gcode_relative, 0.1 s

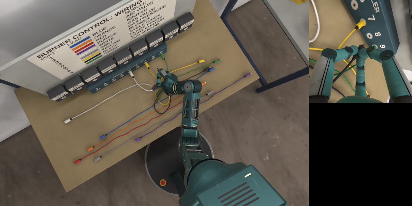R 520 -123 80, 80 0 -61, 32 -86 41, 6, tips 0 -15 151, 4 2 147, -13 7 152. Base. Camera 269 62 1281, 11 -6 -99, -51 -86 0

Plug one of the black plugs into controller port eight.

G91 G1 X11.3 Y-2.3 Z-6.2 A0.0 B0.0 C0.0 S0.0
M100 (middle) -1.0 -1.0 0.1
